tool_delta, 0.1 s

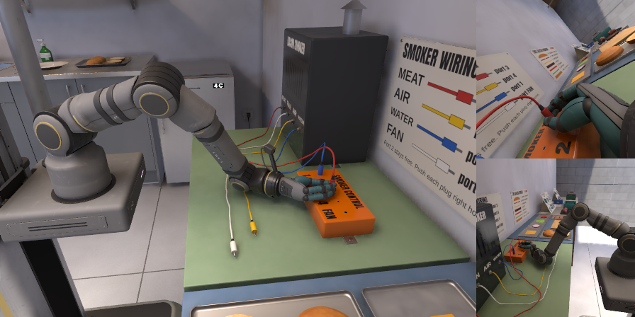R 202 394 605, 99 0 11, 11 -5 -99, 7, tips 13 27 105, 21 47 105, 7 46 105. Base. Camera 456, -1 46 89, 100 3 0

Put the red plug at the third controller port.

R499500500500499500499t500499500i500501500m499501500
